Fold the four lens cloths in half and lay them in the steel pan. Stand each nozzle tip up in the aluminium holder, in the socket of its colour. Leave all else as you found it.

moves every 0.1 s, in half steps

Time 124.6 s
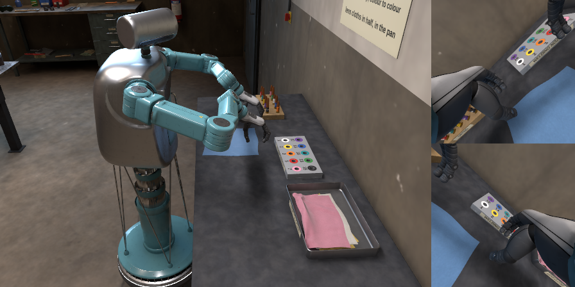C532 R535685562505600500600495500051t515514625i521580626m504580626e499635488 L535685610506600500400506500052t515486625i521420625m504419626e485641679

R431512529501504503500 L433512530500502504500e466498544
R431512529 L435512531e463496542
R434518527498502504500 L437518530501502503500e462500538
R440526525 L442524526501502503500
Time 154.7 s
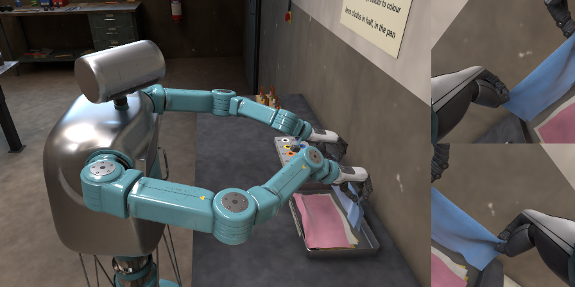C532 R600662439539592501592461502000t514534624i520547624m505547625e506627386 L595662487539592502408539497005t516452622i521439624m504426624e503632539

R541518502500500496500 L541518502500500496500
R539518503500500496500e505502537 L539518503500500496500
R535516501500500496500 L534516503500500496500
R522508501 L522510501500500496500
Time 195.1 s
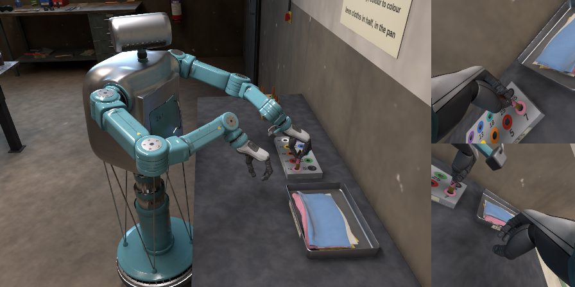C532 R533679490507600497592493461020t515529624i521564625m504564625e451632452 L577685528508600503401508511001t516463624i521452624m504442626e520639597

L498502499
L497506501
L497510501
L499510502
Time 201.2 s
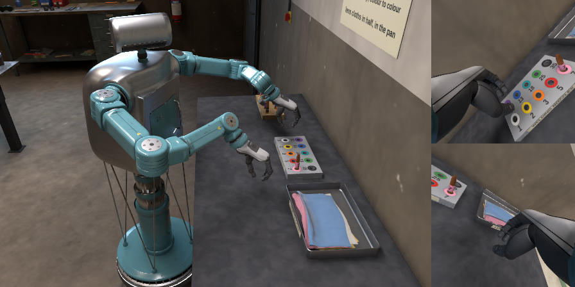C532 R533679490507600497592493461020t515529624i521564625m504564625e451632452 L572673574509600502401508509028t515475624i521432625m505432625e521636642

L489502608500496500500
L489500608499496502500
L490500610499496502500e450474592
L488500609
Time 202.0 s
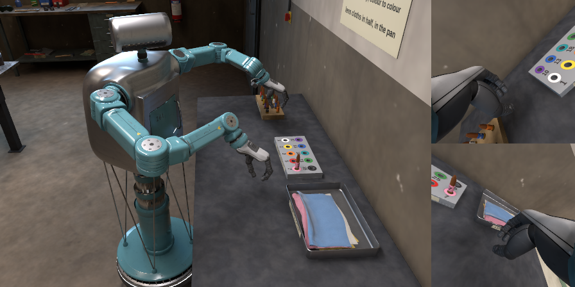C532 R533679490507600497592493461020t515529624i521564625m504564625e451632452 L568673621509600502400509504028t515475624i521432625m505432625e498626679

L489498608
L489500608500498500500
L488500609500498500500
L488500609498496499500
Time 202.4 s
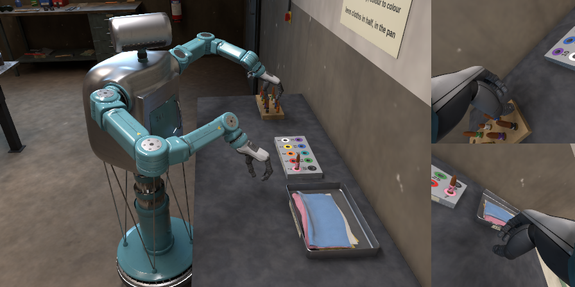C532 R533679490507600497592493461020t515529624i521564625m504564625e451632452 L565673644508600501400508502028t515475624i521432625m505432625e483617689

L488500609
L489498608500498500500e447470515
L489500608500496500500e450476512
L489500608e456476508
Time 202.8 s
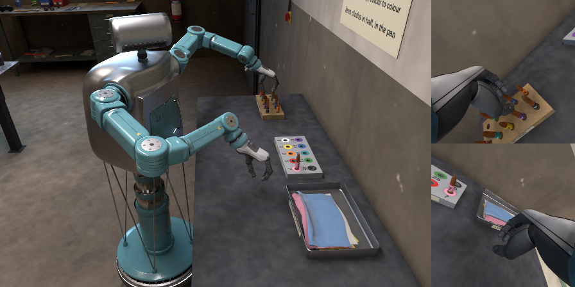C532 R533679490507600497592493461020t515529624i521564625m504564625e451632452 L563673667509600501400509500028t515475624i521432625m505432625e470610693

L488500609500498500500e464480505
L489500608499498502500
L490498606498496499500
L491502600
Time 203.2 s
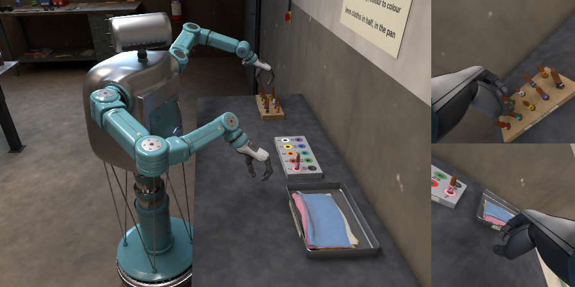C532 R533679490507600497592493461020t515529624i521564625m504564625e451632452 L561673690509600500400509497028t515475624i521432625m505432625e464606694

L492506593
L495512582
L497518567
L499528544
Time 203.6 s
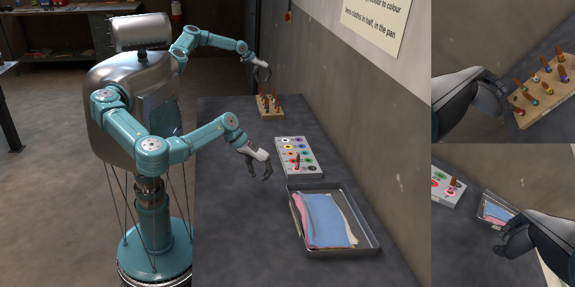C532 R533679490507600497592493461020t515529624i521564625m504564625e451632452 L560676706509600500400509497028t515475624i521432625m505432625e464609695

L499538522
L499540511
L499538506
L499536502
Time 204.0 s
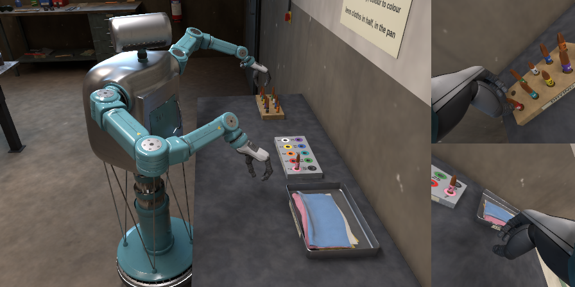C532 R533679490507600497592493461020t515529624i521564625m504564625e451632452 L560684708509600500400509497028t515475624i521432625m505432625e466613695

L500534500
L500532500
L500530500
L500518500
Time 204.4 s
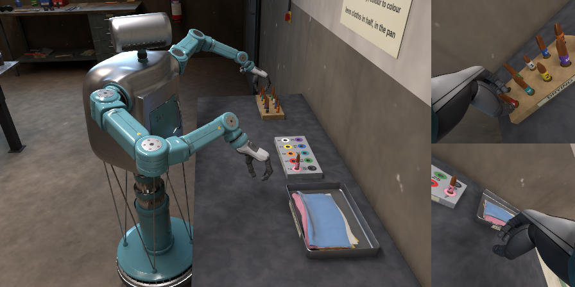C532 R533679490507600497592493461020t515529624i521564625m504564625e451632452 L560690709509600500400509497028t515475624i521432625m505432625e468615694

L500506500
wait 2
Lt500495500i500505500m500505500
Lt500490500i500510500
Li500504500m500505500
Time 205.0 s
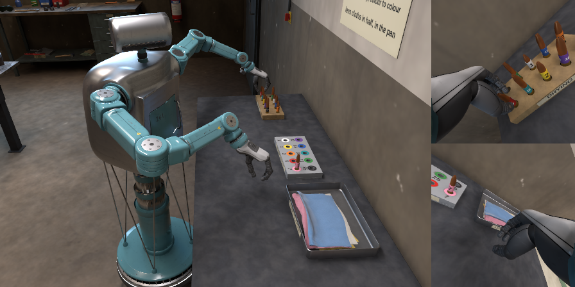C532 R533679490507600497592493461020t515529624i521564625m504564625e451632452 L560691708509600500400509497020t515471624i521436625m505436625e469615694

Lt500496500i500505500m500505500
Lt500497500m500505500
Lt500498499i499504499m500501499
Lt500499500i500502500m500502500
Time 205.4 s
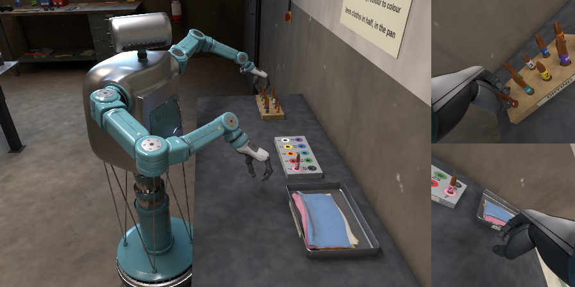C532 R533679490507600497592493461020t515529624i521564625m504564625e451632452 L560691708509600500400509497010t515466624i521441625m505440625e469615694

Lt500497499i500502499
Lt500493498i500505499m500503499
Lt501492497
Lt501491497i499505498m500503498
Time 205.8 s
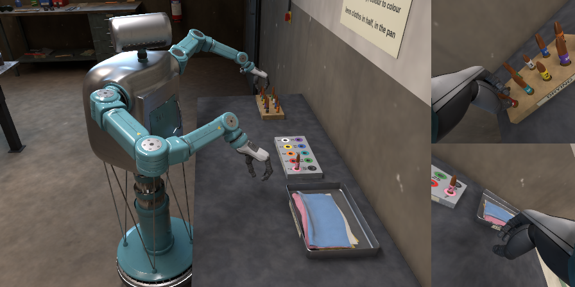C532 R533679490507600497592493461020t515529624i521564625m504564625e451632452 L560691708509600500400509497008t515464624i521443625m504441625e469615694

Lt501492498m500503499
Lm500504499
Lt500492498i500505499
hold
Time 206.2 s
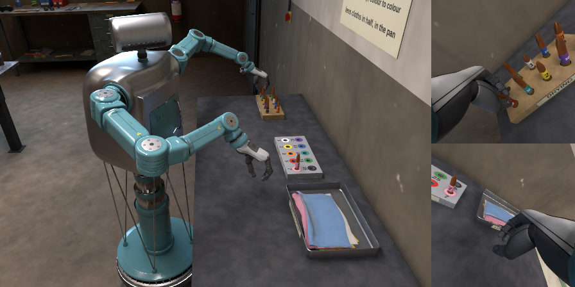C532 R533679490507600497592493461020t515529624i521564625m504564625e451632452 L560691708509600500400509497007t516464624i521443625m504441625e469615694

hold
Lt500493498i500504498
Lt500495499i500503499m500503499
Lt500496499i500502499m500502499
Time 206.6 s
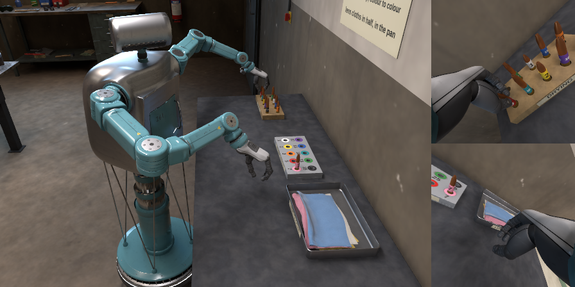C532 R533679490507600497592493461020t515529624i521564625m504564625e451632452 L560691708509600500400509497007t515464624i521443625m504441625e469615694

hold
Lt500497499
L499494502i499501500
L499480502
L500470500
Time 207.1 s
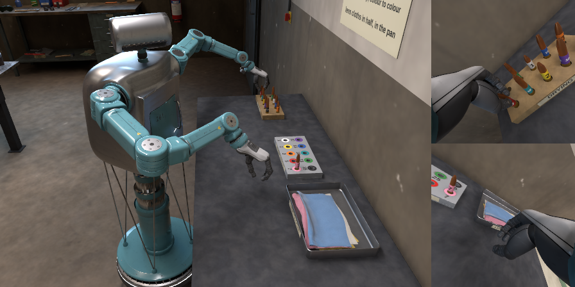C532 R533679490507600497592493461020t515529624i521564625m504564625e451632452 L560689709509600500400509498008t515465624i521443625m504441625e468614694

L500466500i500502499
L500466500
L500466500
L500474500
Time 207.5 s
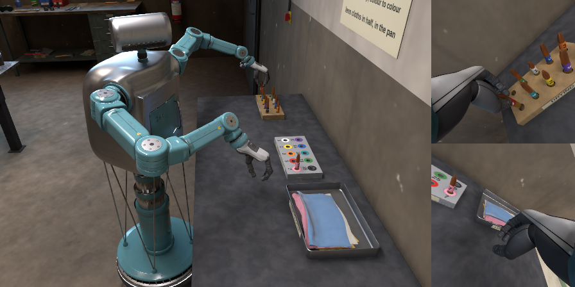C532 R533679490507600497592493461020t515529624i521564625m504564625e451632452 L560682709509600500400509497008t515465624i521443625m504441625e466612695

L500486500t500495498
Li500502499
Lt500494498i500503499m500503499
Lt500492498i500505498m500504498
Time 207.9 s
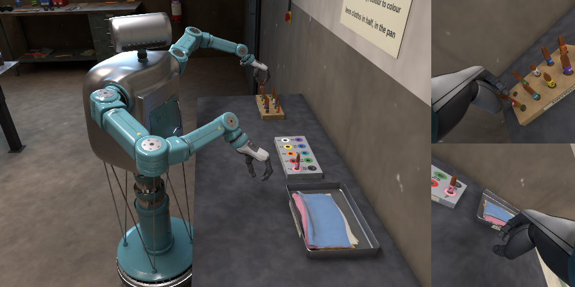C532 R533679490507600497592493461020t515529624i521564625m504564625e451632452 L560680709509600500400509497007t515464624i521443625m504441625e465612695

L500488500t500490497i499506498m500505498
L500464500
L500446500
L500442500t500492498
